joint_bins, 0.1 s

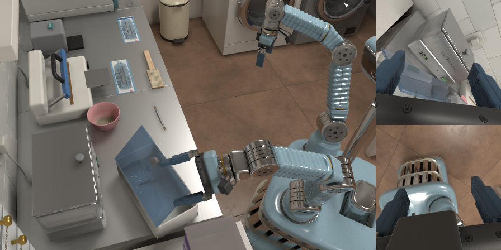R joints -22 10 2 68 -20 110 19, 425 -202 923, 0 0 -100, 0 -100 0, 94. L joints 22 -12 -7 62 -13 47 -138, 389 622 1115, 77 55 -32, 57 -39 72, 94. Torso joints 244. Camera 140 1034 1891, 30 -58 -76, -88 -48 2

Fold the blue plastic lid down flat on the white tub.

128 128 128 128 128 128 128 255 129 123 131 137 125 128 131 255 128
